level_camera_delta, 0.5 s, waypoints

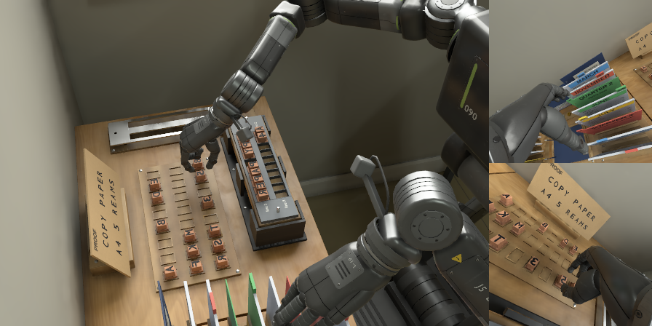R -98 963 838, 0 100 0, -97 0 -24, 15, tips 15 26 124, 15 68 125, 6 43 74, -10 40 66, -22 39 59. L 105 691 343, 0 100 0, 93 -1 37, 96, tips 15 12 123, 21 -106 124, 4 -106 125, -13 -107 122, -28 -104 102. Base. Camera 1015, 0 75 66, 100 -1 0

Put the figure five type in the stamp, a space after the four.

R500525500501501500499t500500500i500499500m500500500r500500500l501500500 L500500500
